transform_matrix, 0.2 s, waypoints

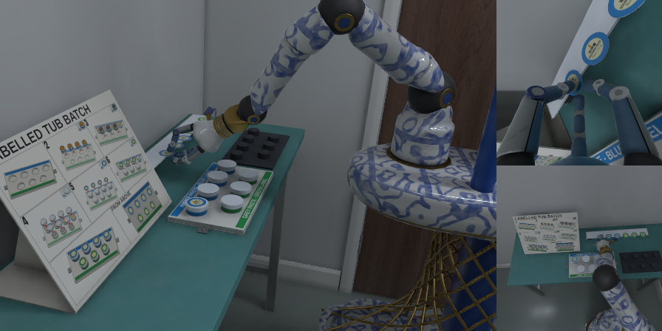R 688 60 62, 80 -5 -59, -59 4 -81, 17, tips 0 -17 146, 14 8 146, -14 8 146. Base. Camera 308 1246 578, 14 -91 -40, -98 -18 6
matrix: -0.059 -0.591 0.805 0.688 -0.998 0.038 -0.045 0.060 -0.004 -0.806 -0.592 0.062; gripper: 0.017; thumb: 0.000 -0.017 0.146; index: 0.014 0.008 0.146; middle: -0.014 0.008 0.146
base: 0.000 0.000 0.000

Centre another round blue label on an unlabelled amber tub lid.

matrix: -0.059 -0.600 0.798 0.693 -0.998 0.039 -0.045 0.059 -0.004 -0.799 -0.601 0.063; gripper: 0.004; thumb: 0.000 -0.010 0.146; index: 0.008 0.004 0.147; middle: -0.008 0.005 0.146
